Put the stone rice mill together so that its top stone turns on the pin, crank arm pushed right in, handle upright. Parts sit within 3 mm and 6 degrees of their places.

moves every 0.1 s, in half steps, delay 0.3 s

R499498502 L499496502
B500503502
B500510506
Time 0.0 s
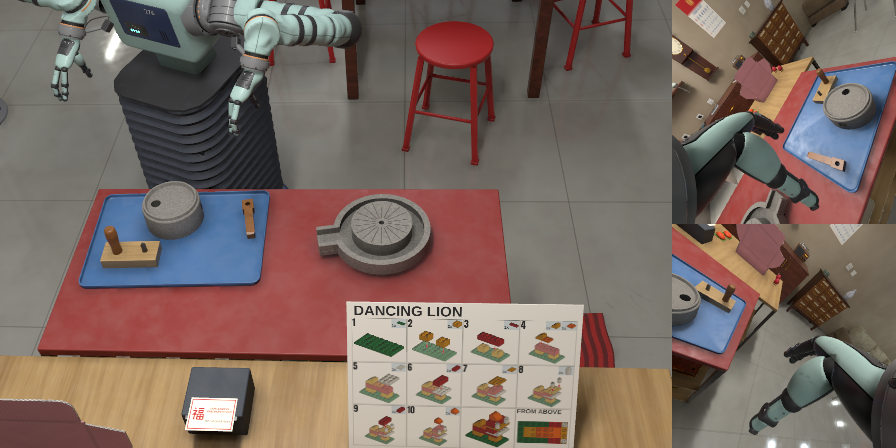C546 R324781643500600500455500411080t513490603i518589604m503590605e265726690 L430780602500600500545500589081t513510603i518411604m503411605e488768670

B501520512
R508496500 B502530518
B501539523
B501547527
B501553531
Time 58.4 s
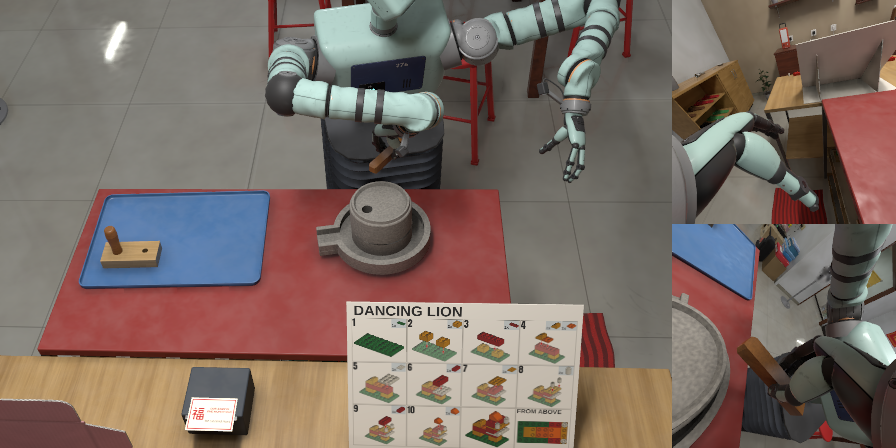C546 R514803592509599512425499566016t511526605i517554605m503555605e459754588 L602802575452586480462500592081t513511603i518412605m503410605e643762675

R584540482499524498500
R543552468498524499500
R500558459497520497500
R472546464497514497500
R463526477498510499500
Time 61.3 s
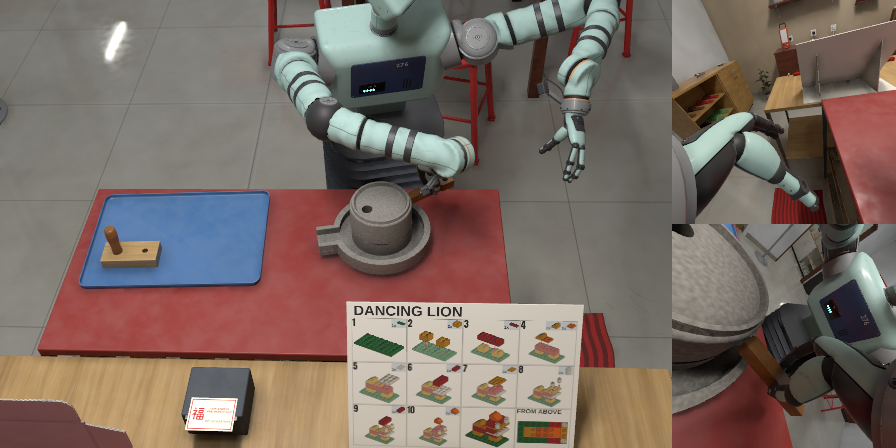C546 R534819579515598508453500588016t512526604i518555605m503555605e477770587 L602802575452586480462500592081t513511603i518412605m503410605e643762675

R487498497
R489498497
R489496497
R487496497
R487498497
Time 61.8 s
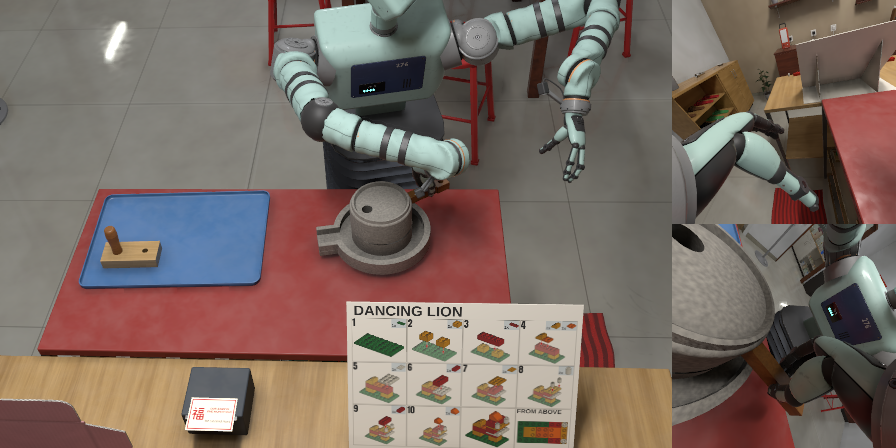C546 R532819577515598508453500588016t512526604i518554605m503555605e474770586 L602802575452586480462500592081t513511603i518412605m503410605e643762675

R487498497
R487498499
R489498499
R489496497
R487496497
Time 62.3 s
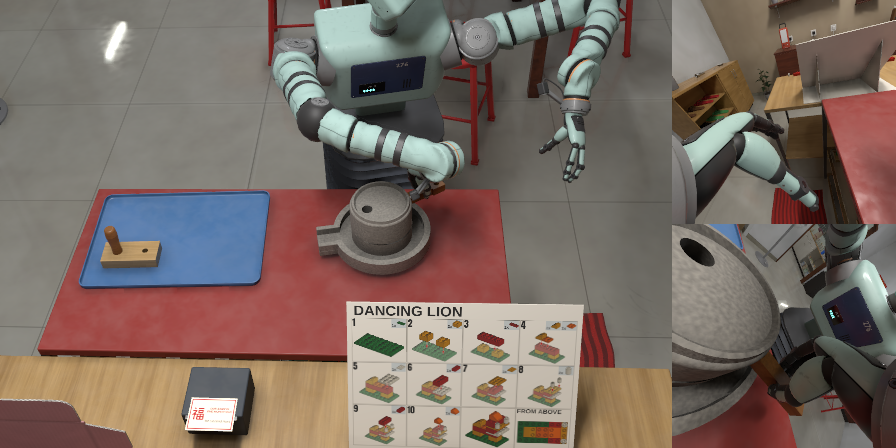C546 R529819576515598508453500588016t512526604i518555605m503555605e472769586 L602802575452586480462500592081t513511603i518412605m503410605e643762675

R487498497
R489498497
R489496499
R487496499
R487498497
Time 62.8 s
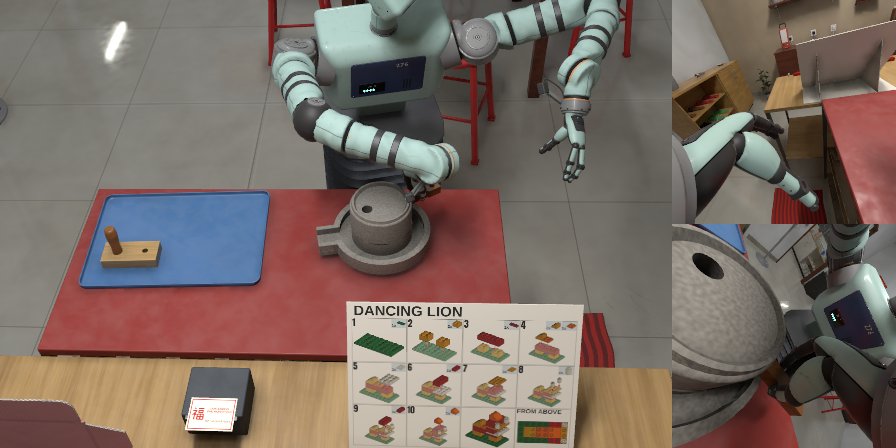C546 R526819574515598508453500588016t512526604i518554605m503555605e470769585 L602802575452586480462500592081t513511603i518412605m503410605e643762675

R489498499
hold
hold
hold
hold
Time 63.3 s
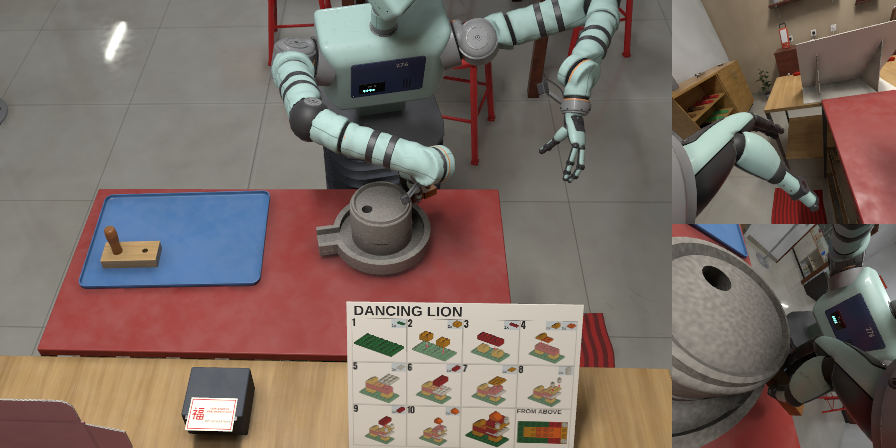C546 R524819573515598508453500588016t512526604i518554605m503555605e468769585 L602802575452586480462500592081t513511603i518412605m503410605e643762675

hold
hold
Rt502509498
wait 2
R490498511500486500500
R485498521500470500500
R477496529500456500500t502511497i500496499
R468496535500448500500i500497500
R463498534500446500500i500499500
R461498531501444502500e493476506
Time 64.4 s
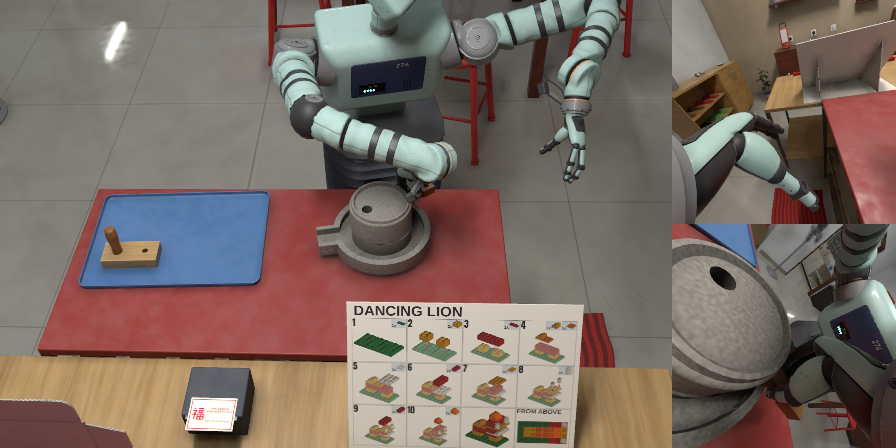C546 R523819575514598510440500580016t512523605i517552604m503553604e468767585 L602802575452586481462500592081t513511603i518412605m503410605e643762675

R457498526501444502500e489474507
R456498522502444501500
R453498516501444502500
R452498513500444500500
R452498506501444502500i500498499
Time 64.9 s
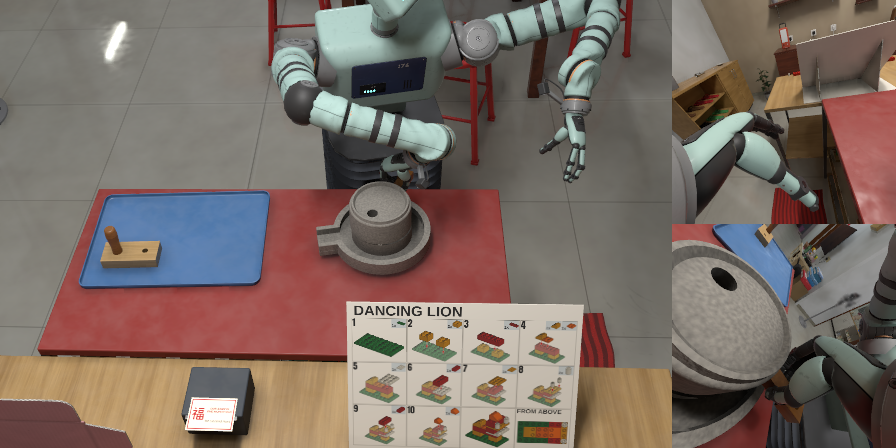C546 R514819582507599516408501539017t512522605i518551604m503552604e465759587 L602802575452586480462500592081t513511603i518412605m503410605e642762675

R451498500501444502500t501515496
R451498496501444502500
R452498492501444502500
R455498485500444500500t502515496
R456498482500444500500
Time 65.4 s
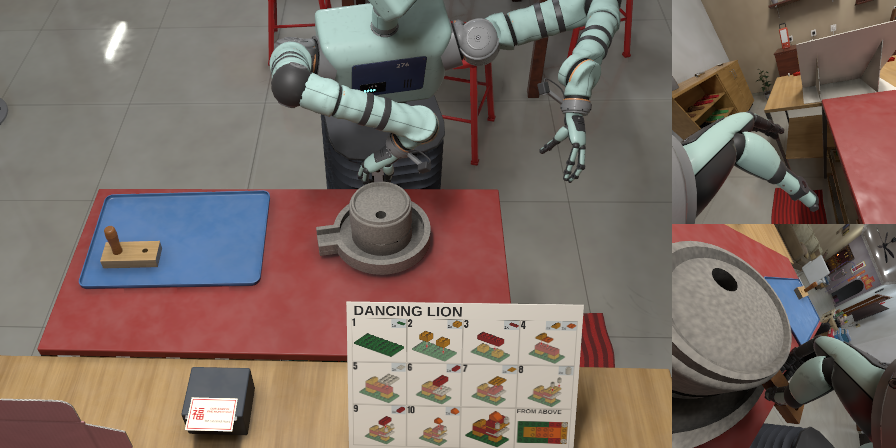C546 R502819584498598517401500486017t512521605i518551604m503552604e460749590 L602802575452586480462500592081t513511603i518412605m503410605e643762675

R457498478498446501500
R460498473498446501500i500499500
R463498468500444500500
R469498467500444500500e447500510
R474498463498444501500
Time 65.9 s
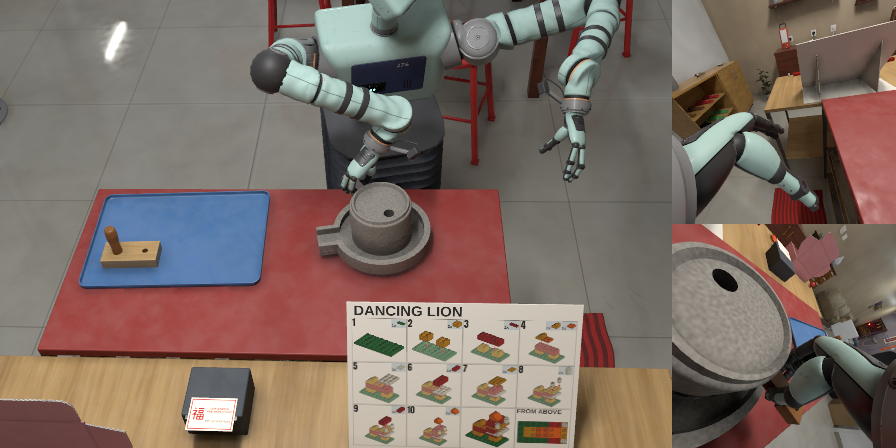C546 R491819579490599513422500438017t512521605i518550604m503552604e449743594 L602802575452586480462500592081t513511603i518412605m503410605e643762675

R477498460498444501500
R481498458498444501500
R485498456500444500500
R491498457500446500500
R495498458498448499500
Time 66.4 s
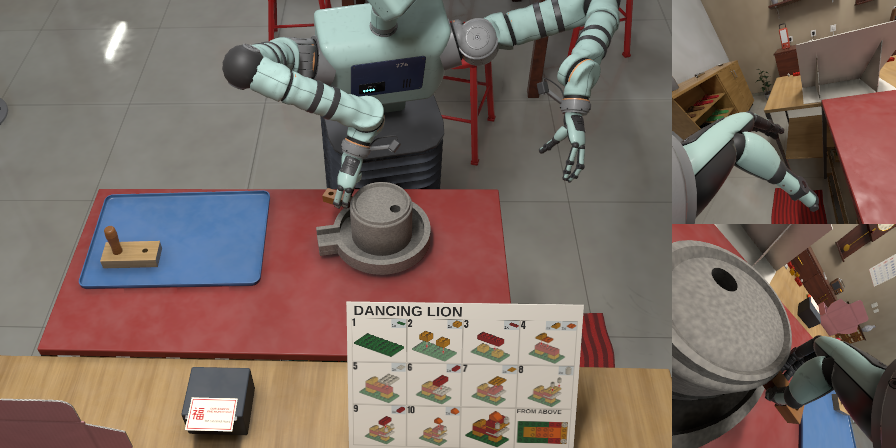C546 R485819570484598506464500407017t512521605i518551604m503552604e435742597 L602802575452586480462500592081t513511603i518412605m503410605e643762674

R497498464498456499500t503515496
R499496471498466499500
R500496484498482499500
hold
Ri500498499
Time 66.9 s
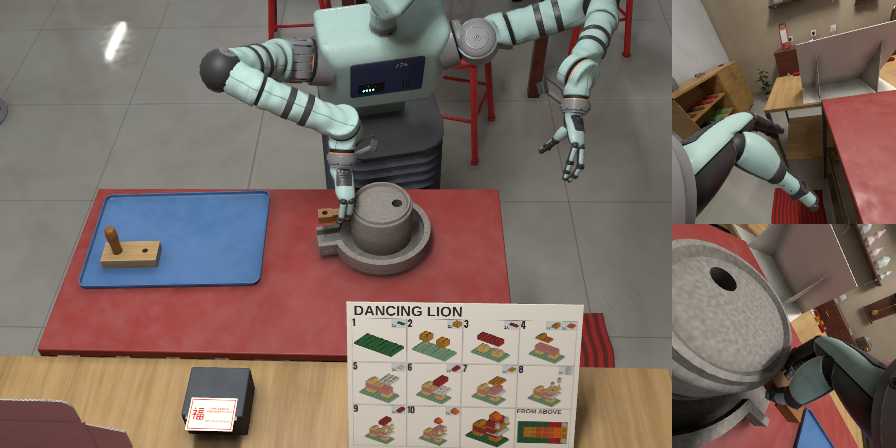C546 R483819560482598498510500401017t512522605i518551604m503552604e422745601 L602802575452586480462500592081t513511603i518412605m503410605e643762674

R499498498500500500500i500497499
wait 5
R498498501
hold
Rt502513497
hold
Rt501508499i500498500
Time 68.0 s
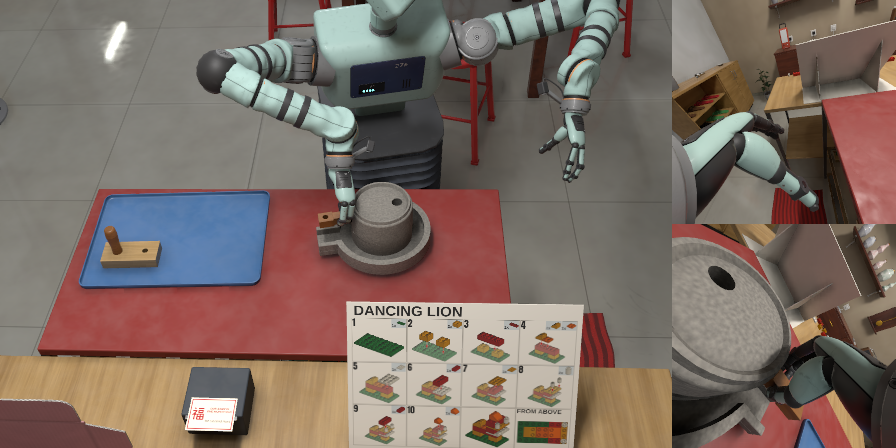C546 R483819559482598497515500401016t513523605i518552604m503552604e420746601 L602802575452586480462500592081t513511603i518412605m503410605e643762675

Rt500501500i500499500
Rt500499500i500501500m500501500
Rt500499500i500502500m500502500
Rt500499499
Ri500501500
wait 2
R499492502t501496500i500504500m500505500
R501480502t501490500i500511501m500511501
R502466499t501490500i500513501m500512501
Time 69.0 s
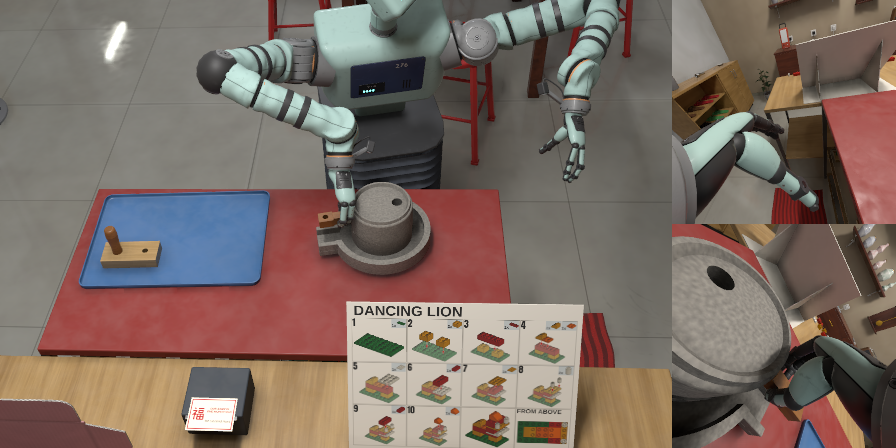C546 R483820559483598497515500401021t512520604i518554604m503554604e420746601 L602802575452586480462500592081t513511603i518412605m503410605e643762675

R500454500t500493500
R499450502t500498500
R499452502i500502500m500502500
R499462502
R498478501
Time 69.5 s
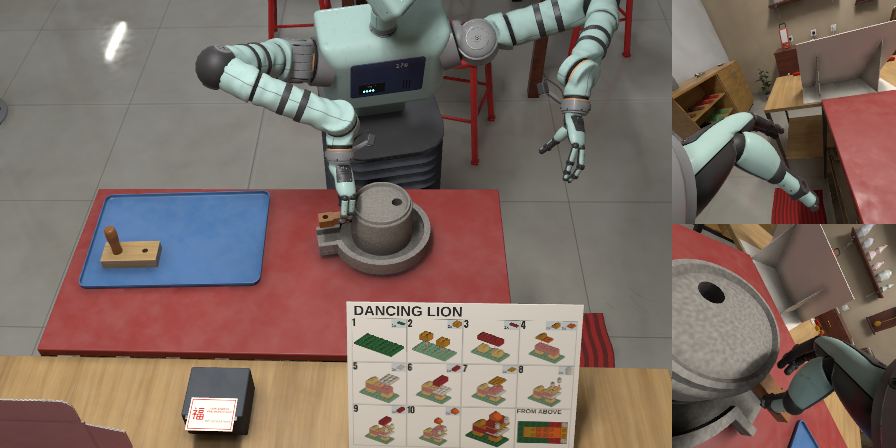C546 R484813558483598497515500401042t513511604i518565605m503566605e420744604 L602802575452586480462500592081t513511603i518412605m503410605e642762675

hold
hold
hold
R472496503499504498500
R443496503499510498500
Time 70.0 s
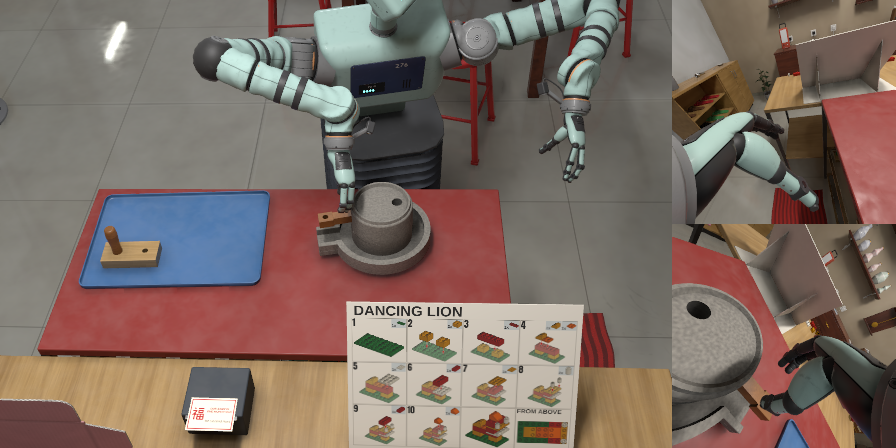C546 R484805558483598497515500401044t513511604i518567605m503567605e419741606 L602802575452586480462500592081t513511603i518412605m503410605e643762675

R419494500501516498500
R406494498501520496500
R401494499499522496500
R399494500501522498500
R397492500501522498500
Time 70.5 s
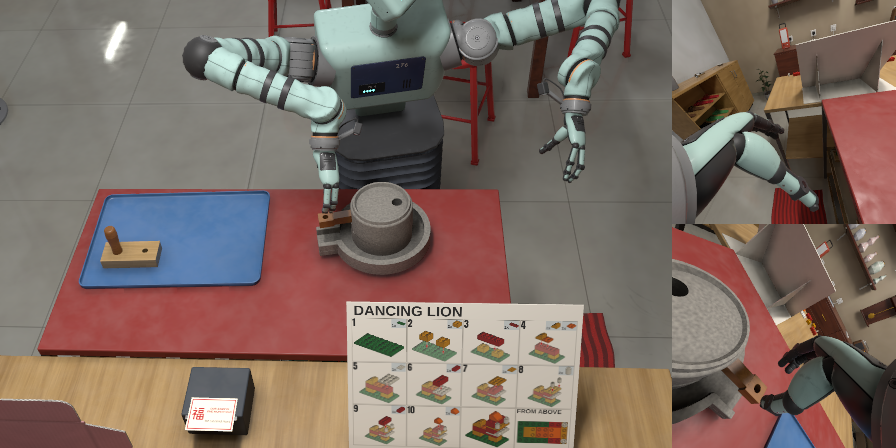C546 R473805558484599499508500400044t513511604i518567605m503567605e410743611 L602802575452586480462500592081t513511603i518412605m503410605e642762675

R397494500499522498500
R397494500499522498500
R396494498499524498500
R398496498499524498500
R399496500499522498500
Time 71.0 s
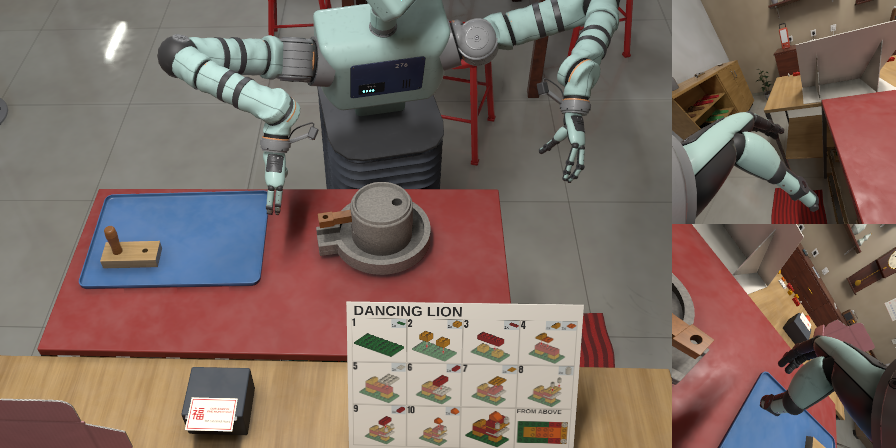C546 R445804558488599501487500401044t513511604i518567605m503567605e393752626 L602802575452586480462500592081t513511603i518412605m503410605e643762675

R397494500499522498500
R397494500498522499500
R399496500498522499500
R398496498498522499500e489522521
R398498498498522499500
